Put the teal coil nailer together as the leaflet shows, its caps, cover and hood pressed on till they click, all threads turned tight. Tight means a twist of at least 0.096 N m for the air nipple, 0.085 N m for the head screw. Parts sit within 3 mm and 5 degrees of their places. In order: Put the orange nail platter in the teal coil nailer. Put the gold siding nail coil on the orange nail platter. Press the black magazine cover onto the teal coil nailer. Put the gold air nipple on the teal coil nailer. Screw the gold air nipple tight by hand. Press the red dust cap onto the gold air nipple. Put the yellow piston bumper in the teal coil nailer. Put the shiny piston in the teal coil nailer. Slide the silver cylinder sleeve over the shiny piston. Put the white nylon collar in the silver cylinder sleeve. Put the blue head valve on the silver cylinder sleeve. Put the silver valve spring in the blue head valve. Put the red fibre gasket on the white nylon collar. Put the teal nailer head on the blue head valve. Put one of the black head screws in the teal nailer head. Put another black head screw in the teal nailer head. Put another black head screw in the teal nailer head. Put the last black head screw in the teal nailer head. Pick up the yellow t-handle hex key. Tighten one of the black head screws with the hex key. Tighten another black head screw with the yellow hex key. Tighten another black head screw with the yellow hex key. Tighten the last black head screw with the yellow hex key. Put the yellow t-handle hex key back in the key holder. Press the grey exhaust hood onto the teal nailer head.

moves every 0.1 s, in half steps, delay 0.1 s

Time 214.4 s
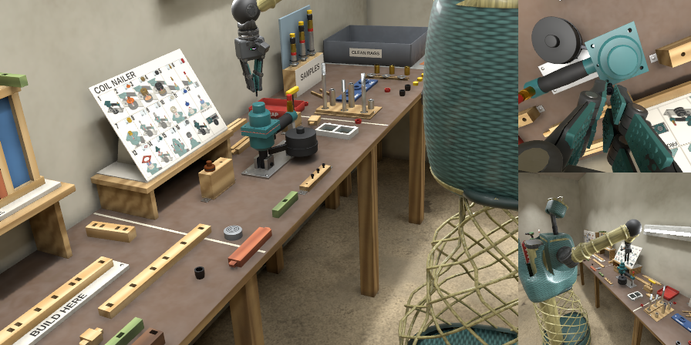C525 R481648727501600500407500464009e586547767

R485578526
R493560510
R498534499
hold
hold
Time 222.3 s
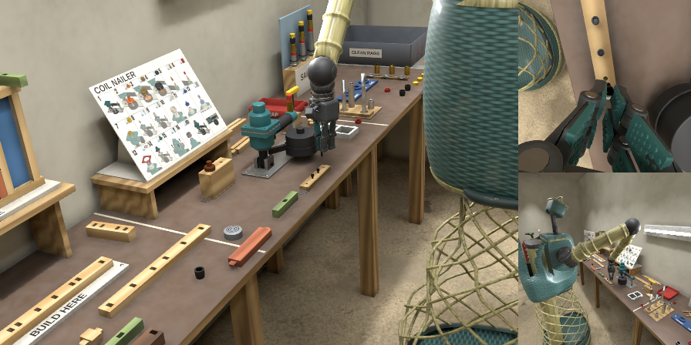C525 R533689700499600500447499585008e584543764

R462408492500576500500
R452414492500582500500
R439422491498584499500
R430432490498582499500
R420444487500580500500
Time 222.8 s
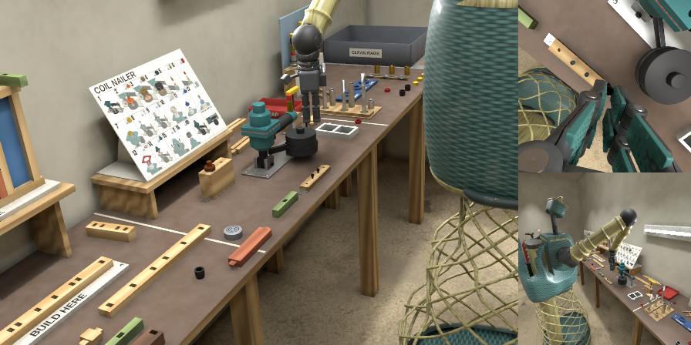C525 R524667699499600500508500600008e591529758

R412454487502578501500
R411462486500576500500
R413472486500574500500
R426504489500572500500
R441536492502564501500
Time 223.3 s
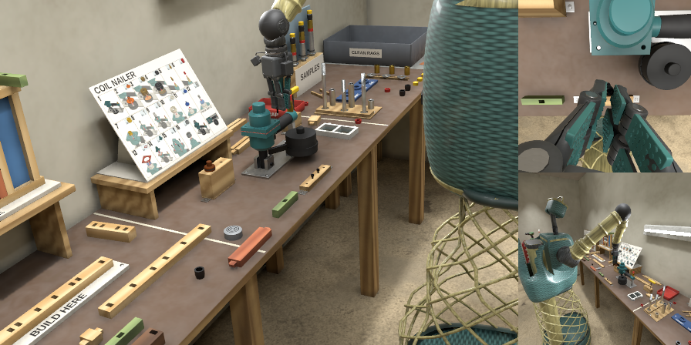C525 R500653695500600500577500563008e580520744

R464550496501542503500
R487546498501518503500
R500528500
R503510499500500500500
hold
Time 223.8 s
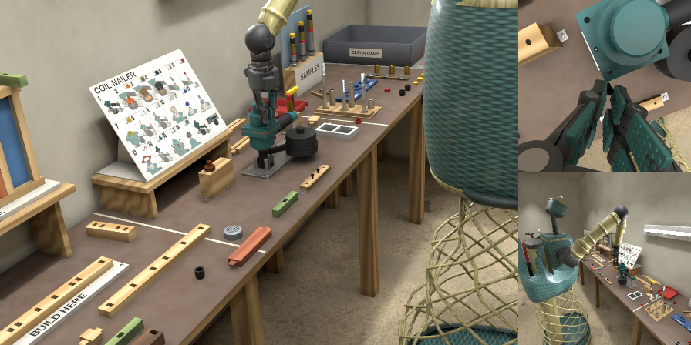C525 R491662694500600500594500535008e568522735

hold
R492508512502500497500
R487516520502500494500
R490522515502500494500
R496520507
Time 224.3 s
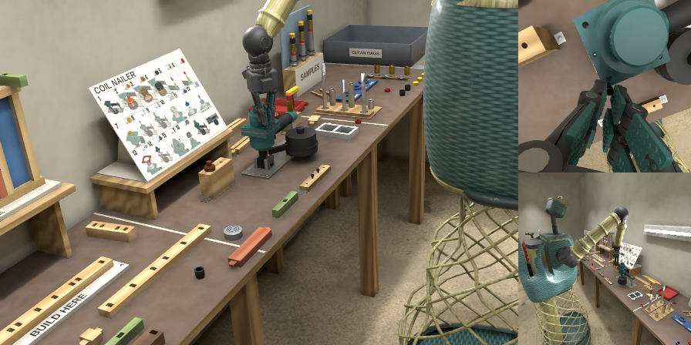C525 R490664696502600501594498535008e566525736

R501512498
hold
hold
hold
R500510500
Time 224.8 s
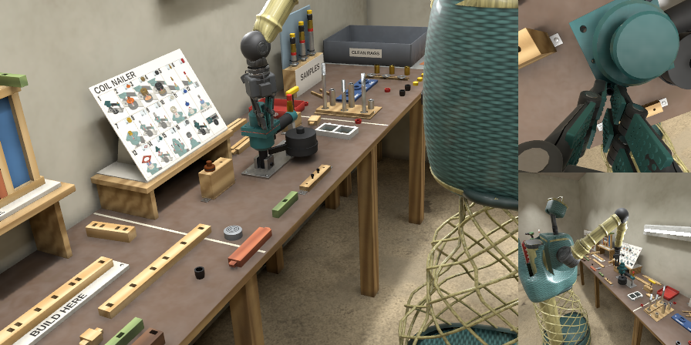C525 R489667697503600502594496535008e564526735

R500520500
R500516500
hold
hold
R500506500500498500510
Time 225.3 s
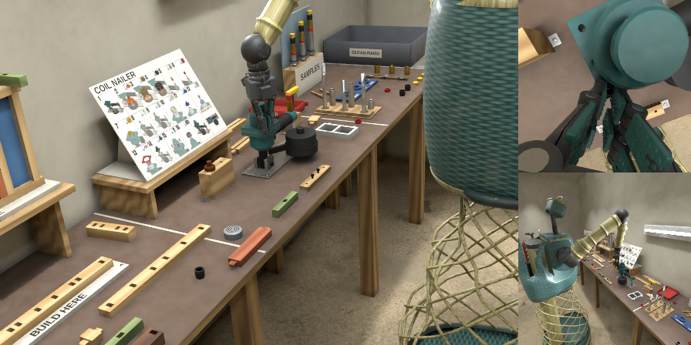C525 R489669697503600502594497535008e563527735

R500506500500498500509
R500504500500500500500
hold
hold
hold
